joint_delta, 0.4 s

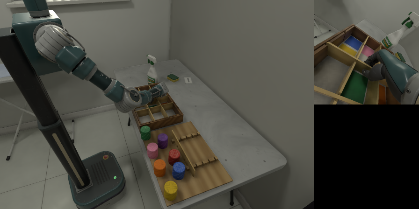R joints 36 23 -55 60 90 -54 -70, 526 -26 53, -7 14 -99, 21 97 12, 0, tips 16 40 124, 24 54 125, 4 54 125, -10 43 56, -22 42 51. Torso joints 834. Base. Camera 47 -879 815, 41 66 -63, 85 -53 0

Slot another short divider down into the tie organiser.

R499485503467505500475500t504532483i496485493m501483491r500500500l500500500 B500500500
